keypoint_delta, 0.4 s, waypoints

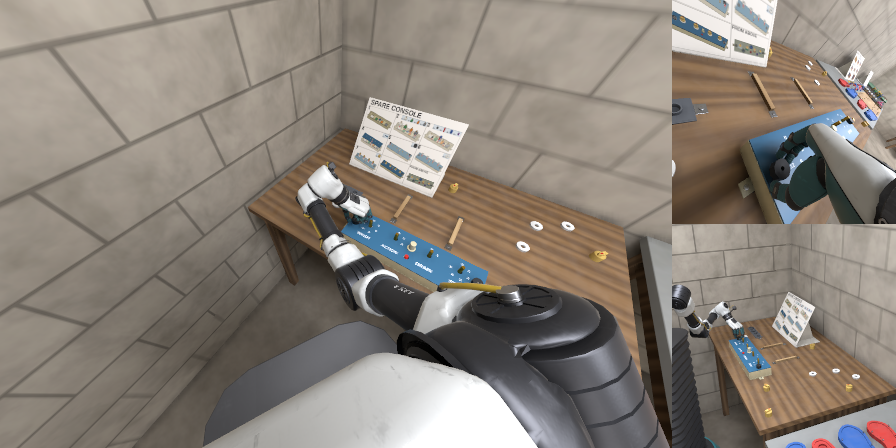R 72 630 509, 0 100 1, 100 0 1, 30, tips 14 23 124, 24 68 126, 6 68 126, -10 43 56, -22 42 51. Base. Head -25 52. Camera 704, 0 79 61, 100 0 0

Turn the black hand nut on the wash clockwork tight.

R501501500516500455482500541t501500500i500503500m500503500r500498504l501499503 B500500500 E505496
